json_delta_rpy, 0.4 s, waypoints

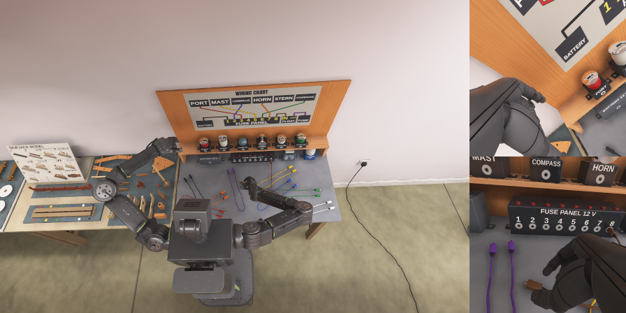R 480 -181 65, 21 53 -82, 93 -36 0, 12, tips 13 22 105, 13 57 105, 6 36 62, -9 34 55, -19 34 49. L 531 169 431, 0 0 -100, -100 0 0, 60, tips 13 11 103, 13 -88 104, 5 -37 63, -8 -34 55, -18 -32 50. Base. Camera -168 -207 1538, 50 5 -87, -1 -100 -6

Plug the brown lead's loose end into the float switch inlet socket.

{"right": {"position": {"x": 21.1, "y": 5.0, "z": -34.3}, "rotation": {"roll": 0.0, "pitch": 0.1, "yaw": -0.5}, "grip": 0.18, "thumb": {"thumb_x": 0.0, "thumb_y": -2.0, "thumb_z": 0.0}, "index": {"index_x": 0.0, "index_y": 2.0, "index_z": 0.0}, "middle": {"middle_x": 0.0, "middle_y": 0.2, "middle_z": 0.1}, "ring": {"ring_x": 0.0, "ring_y": 0.0, "ring_z": 0.1}, "little": {"little_x": 0.2, "little_y": 0.0, "little_z": -0.7}}, "left": {"position": {"x": 0.0, "y": 0.1, "z": 0.0}, "thumb": {"thumb_x": -0.1, "thumb_y": -0.3, "thumb_z": 0.1}, "index": {"index_x": -0.1, "index_y": -0.7, "index_z": 0.0}, "middle": {"middle_x": -0.3, "middle_y": 0.2, "middle_z": 0.3}, "ring": {"ring_x": 0.0, "ring_y": -0.2, "ring_z": -0.1}, "little": {"little_x": 0.2, "little_y": 0.0, "little_z": -0.1}}}
